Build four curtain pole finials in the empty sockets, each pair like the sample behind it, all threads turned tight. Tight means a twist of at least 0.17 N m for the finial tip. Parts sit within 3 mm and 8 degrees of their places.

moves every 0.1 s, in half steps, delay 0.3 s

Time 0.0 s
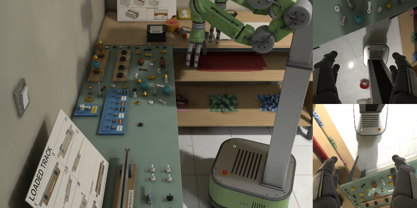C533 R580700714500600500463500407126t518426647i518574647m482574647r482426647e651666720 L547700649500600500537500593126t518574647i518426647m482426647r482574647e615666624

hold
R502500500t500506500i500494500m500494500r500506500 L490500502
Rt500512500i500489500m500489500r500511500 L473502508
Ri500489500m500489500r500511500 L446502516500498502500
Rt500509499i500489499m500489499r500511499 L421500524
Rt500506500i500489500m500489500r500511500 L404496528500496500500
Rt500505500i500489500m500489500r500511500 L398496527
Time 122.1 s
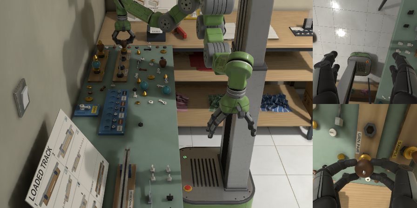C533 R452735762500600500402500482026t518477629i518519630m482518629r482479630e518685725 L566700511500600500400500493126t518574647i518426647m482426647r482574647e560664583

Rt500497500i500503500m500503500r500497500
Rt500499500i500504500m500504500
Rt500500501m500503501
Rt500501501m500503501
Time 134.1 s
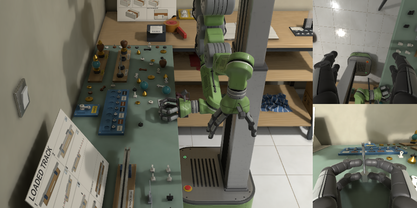C533 R503745606400509499499500600004t518488628i518508628m482516630r482483631e561693668 L566701511500600500400500493126t518574647i518426647m482426647r482574647e560664583

hold
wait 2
R498500504
hold
hold
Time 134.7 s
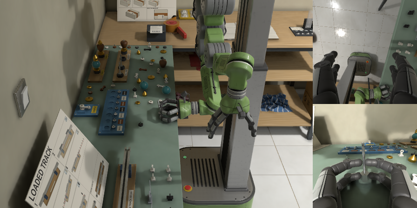C533 R503745606400509499499500600004t518488628i518508628m482516630r482483631e561692667 L566701511500600500400500493126t518574647i518426647m482426647r482574647e560664583

hold
Rt500499501i500501500m500493497r500508497
Rt500494502i500507502m500499499r500502499
Rt500489503i500514503m500506500r500495500
Rt500489503i500516503m500508501r500492500
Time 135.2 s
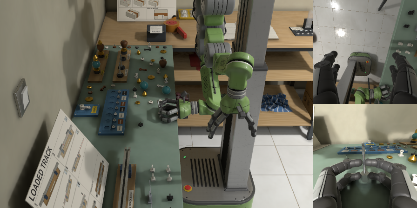C533 R502745606400509499499500600004t518488628i518508628m482516630r482483631e561692668 L566701511500600500400500493126t518574647i518426647m482426647r482574647e560664583

Rt500492501m500508500r500492499
Rt500497500m500505500r500495500
Rm500502500r500498500
hold
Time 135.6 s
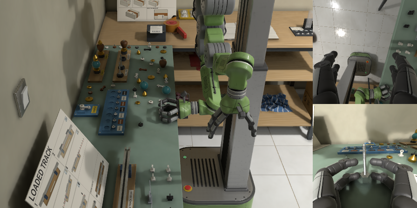C533 R502745606400509499499500600030t518476631i518522631m482523631r482477631e561692668 L566701511500600500400500493126t518574647i518426647m482426647r482574647e560664583

hold
hold
R500492502
R500478502
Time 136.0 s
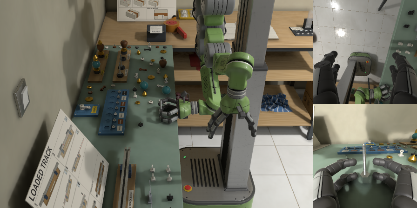C533 R502745606400509499499500600033t518476631i518525631m482525631r482475630e561692668 L566701511500600500400500493126t518574647i518426647m482426647r482574647e560664583

R500466502500500496500
R502454502500500488500
R502458502500500480500
R502474502500500472500
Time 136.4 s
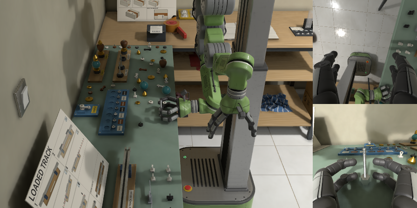C533 R502742606401510499499500600033t518476631i518525631m482525631r482475631e560693672 L566701511500600500400500493126t518574647i518426647m482426647r482574647e560664583

R502492502500500468500
R502498500500500466500
R502500500500500466500
R502502502500500464500
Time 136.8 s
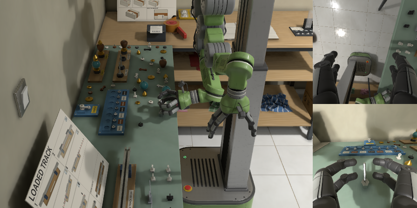C533 R503736606404529499498500600033t518476631i518525631m482525631r482475631e559694680 L566701511500600500400500493126t518574647i518426647m482426647r482574647e560664583

R504498502500500464500
R504488502500500464500
R504482502500500464500
R502480502500500464500
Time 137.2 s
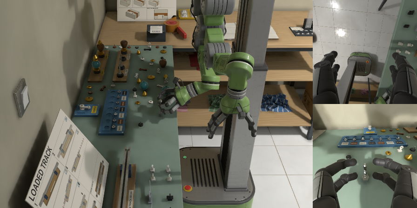C533 R504737606415552499498500600033t518476631i518525631m482525631r482475631e558694684 L566701511500600500400500493126t518574647i518426647m482426647r482574647e560664583

R502478500500500464500
R504478500502502466500
R504478502502502466500
R504478502500500464500
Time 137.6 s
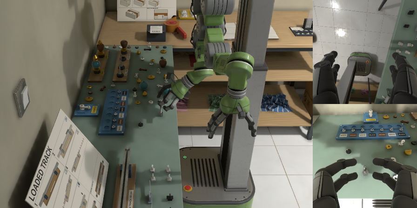C533 R505734606429570498498500600033t518476631i518525631m482525631r482475631e557692684 L566701511500600500400500493126t518574647i518426647m482426647r482574647e560664583

R504480502500500464500
R506480502500500464500
R506480502500500466500
R506480500500500464500
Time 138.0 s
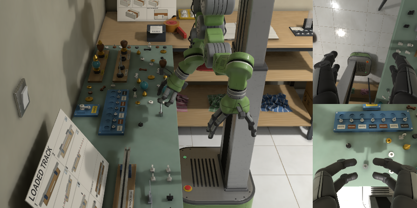C533 R506730606451587499498500600033t518476631i518525631m482525631r482475631e553689681 L566701511500600500400500493126t518574647i518426647m482426647r482574647e560664583

R506480500502500464500
R504478502502502466500
R506480502500502466500
R508480502500500464500
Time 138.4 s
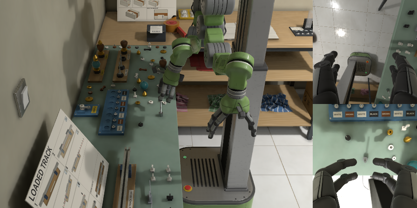C533 R508726606475597500498500600033t518476631i518525631m482525631r482475631e549685677 L566701511500600500400500493126t518574647i518426647m482426647r482574647e560664583

R506486502500500472500
R502492502500500486500
hold
hold
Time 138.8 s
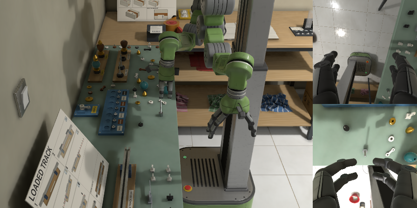C533 R510723606498600500499500600033t518476631i518525631m482525631r482475631e544680673 L566701511500600500400500493126t518574647i518426647m482426647r482574647e560664583

hold
hold
hold
R502500502
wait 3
Rt500498502i500502502m500501502r500498502
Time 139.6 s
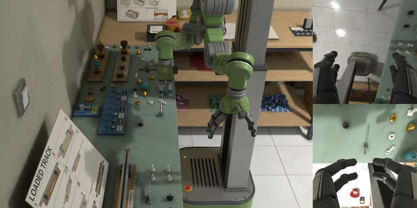C533 R510723606500600500498500600033t518476631i518525631m482525631r482475631e544680673 L566701511500600500400500493126t518574647i518426647m482426647r482574647e560664583

Rt500488510i500512510m500512510r500488510
Rt500471517i500530517m500530517r500470517
Rt500461514i500538514m500538514r500462514
Rt500464506i500533507m500533507r500467507
Rt500477500i500523500m500523500r500477500
hold
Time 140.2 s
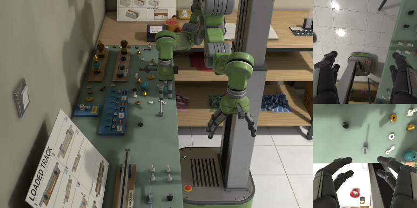C533 R510723606500600500498500600086t518449647i518551647m482551647r482449647e544680673 L566701511500600500400500493126t518574647i518426647m482426647r482574647e560664583

hold
hold
R502502504t500507500i500494500m500494500r500506500
R500504504t500512500i500489500m500488500r500512500
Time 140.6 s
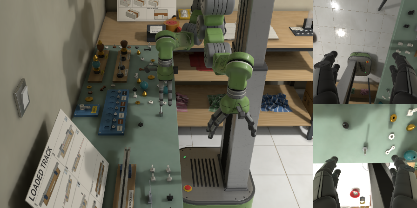C533 R510723606500600500498500600126t518426647i518574647m482574647r482426647e544680673 L566701511500600500400500493126t518574647i518426647m482426647r482574647e560664583

R500504504500502500500i500489500r500512500
R500504502t500509499i500490499m500490499r500510499
R500502502i500497499m500497499r500504499
Ri500497500m500496500r500503500
Rt500497501i500496501m500495501r500505501
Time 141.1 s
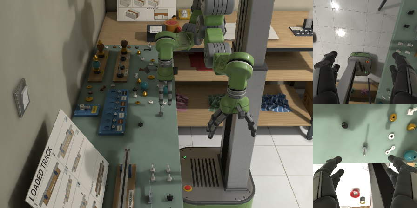C533 R510724606500600500499500600107t518439647i518562647m482562647r482439647e544681673 L566701511500600500400500493126t518574647i518426647m482426647r482574647e560664583

Rt500501501i500488501m500488501r500512501
Rt500501500i500496500m500496500r500505500
Rt500508499i500494499m500493499r500507499
Rt500511499i500492499m500491499r500509499
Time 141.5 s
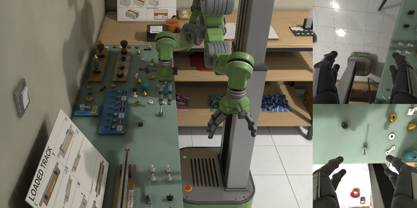C533 R510724606500600500499500600101t518439647i518556648m482555647r482445647e544681673 L566701511500600500400500493126t518574647i518426647m482426647r482574647e560664583

Rt500510500i500490500m500489500r500511500
Rt500509500i500489500m500489500r500505500
Rt500508500i500495500m500495500r500505500
Rt500507500i500496500m500496500r500504500
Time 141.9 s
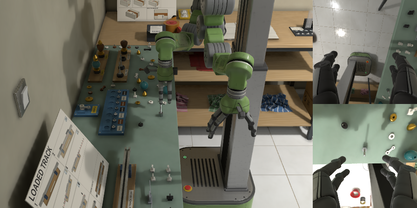C533 R510724606500600500499500600080t518451647i518546647m482545646r482456646e544681673 L566701511500600500400500493126t518574647i518426647m482426647r482574647e560664583

Rt500502500i500499500m500499500r500501500
Rt500501500i500491499m500492499r500509500
Rt500502500i500498500m500499500r500502500
Ri500498500m500497500r500503500
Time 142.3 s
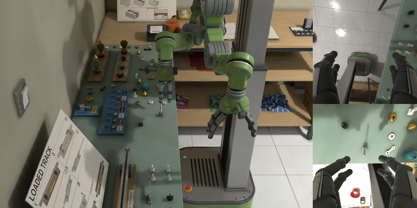C533 R510724606500600500499500600066t518458647i518541647m482539647r482460646e544681673 L566701511500600500400500493126t518574647i518426647m482426647r482574647e560664583

Rt500508499i500494499m500494499r500507499
Rt500502500i500497500m500497500r500503500
Rt500506500i500492500m500493500r500508500
Rt500509501i500489501m500490501r500510501
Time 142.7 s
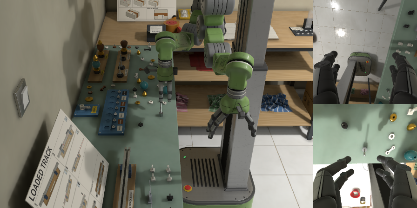C533 R510724606500600500499500600059t518461647i518536647m482535646r482465646e544681673 L566701511500600500400500493126t518574647i518426647m482426647r482574647e560664583

Rt500512500i500488500m500489500r500512500
Rt500512500i500488500m500488500r500512500
Rt500512500i500494500m500495500r500505500
Rt500505500i500495500m500495500r500505500
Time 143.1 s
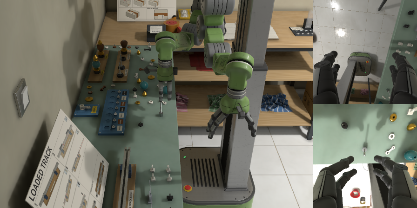C533 R510724606500600500499500600038t518471647i518525647m482525647r482475647e544681673 L566701511500600500400500493126t518574647i518426647m482426647r482574647e560664583

Rt500502500i500499500m500499500r500501500
Rt500503498i500493498m500493498r500507498
Rt500502500i500499500m500498500r500501500
Rt500503499i500496499m500496499r500504499
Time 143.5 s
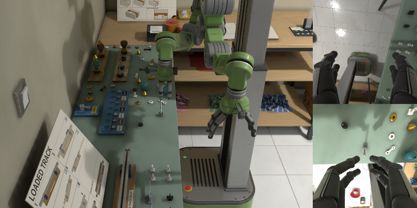C533 R510724606500600500499500600022t518480647i518518647m482519646r482482647e544681673 L566701511500600500400500493126t518574647i518426647m482426647r482574647e560664583

Rt500505499i500493498m500493498r500507498
Rt500500501i500501501m500501501r500499501
Rt500499501i500503501r500497501
hold
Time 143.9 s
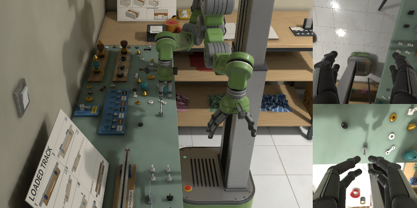C533 R510724606500600500499500600014t518484646i518514646m482514645r482486646e544681673 L566701511500600500400500493126t518574647i518426647m482426647r482574647e560664583

R502502502
R502514502500502500500
R500530502m500501500
R500552502500502500500
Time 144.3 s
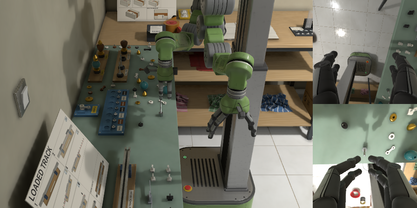C533 R510724606500600500499500600017t518483647i518516647m482516647r482484646e544681673 L566701511500600500400500493126t518574647i518426647m482426647r482574647e560664583

R500568502
R502568502
R502560502498502500500
R502544502
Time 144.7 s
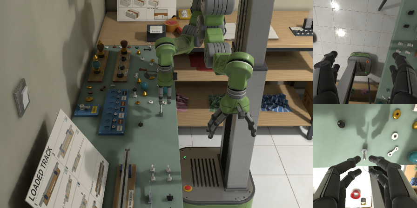C533 R510734606500600501501499600018t518483647i518517647m482517647r482483647e544685674 L566701511500600500400500493126t518574647i518426647m482426647r482574647e560664583

R500528502
R500512502
hold
R502500502
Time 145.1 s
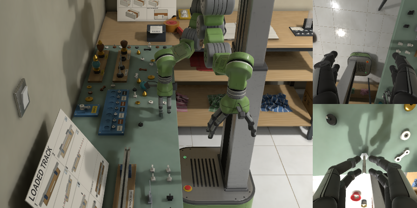C533 R510744606501600501502499600018t518483647i518517647m482517647r482483647e545688675 L566701511500600500400500493126t518574647i518426647m482426647r482574647e560664583

Rt500503500i500497500m500497500r500503500
Rt500505500i500495500m500495500r500505500
Rt500505500i500495500m500495500
Rt500505500i500495500m500495500r500505500
Rt500505500i500495500m500494500r500505500
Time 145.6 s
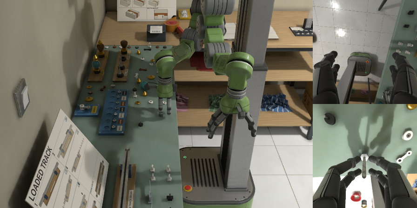C533 R510745606500600500502500600014t518485647i518515647m482515647r482485647e545688675 L566701511500600500400500493126t518574647i518426647m482426647r482574647e560664583

Rt500505500i500495500r500505500
Rt500501500i500499500m500494500r500505500
Rt500500499m500495500r500505500
Rt500505498i500492497m500495498r500504498
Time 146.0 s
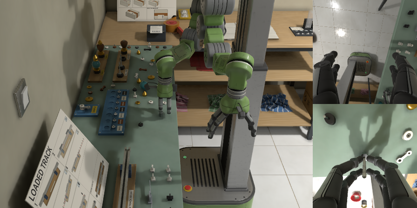C533 R510745606500600500502500600006t518490647i518512648m482509647r482491647e545688675 L566701511500600500400500493126t518574647i518426647m482426647r482574647e560664583

Rt500509496i500487495m500491495r500509495
Rt500512495i500484493m500488493r500512493
hold
hold
